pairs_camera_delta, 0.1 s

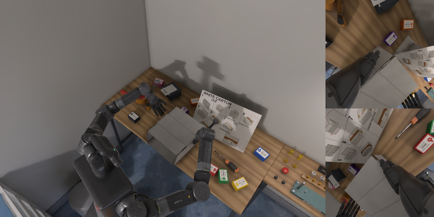R 182 128 1492, -60 -34 72, 45 61 66, 29, tips 55 104 75, 27 143 97, 4 153 102, -17 145 97, -39 123 85. L 30 15 1587, 74 66 -13, 5 -24 -97, 30, tips 55 -104 74, 27 -144 97, 4 -153 102, -17 -140 103, -39 -122 85. Base. Camera 2273, -3 -62 -78

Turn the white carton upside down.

R: position x=+0 y=+1 z=+0 rotation rx=+0.5 ry=+0.2 rz=-0.2 grip=-1 thumb thumb_x=+0 thumb_y=+0 thumb_z=+0 index index_x=+0 index_y=+0 index_z=+0 middle middle_x=+0 middle_y=+0 middle_z=+0 ring ring_x=+0 ring_y=+0 ring_z=+0 little little_x=+0 little_y=-1 little_z=+0 | L: position x=-1 y=+1 z=+0 rotation rx=+0.3 ry=+0.3 rz=-0.3 grip=+1 index index_x=+0 index_y=+1 index_z=+0 middle middle_x=+0 middle_y=+0 middle_z=+0 ring ring_x=+0 ring_y=-5 ring_z=-6 little little_x=+0 little_y=-1 little_z=+0 | base forward=+0 left=+0 turn_left=+0.0
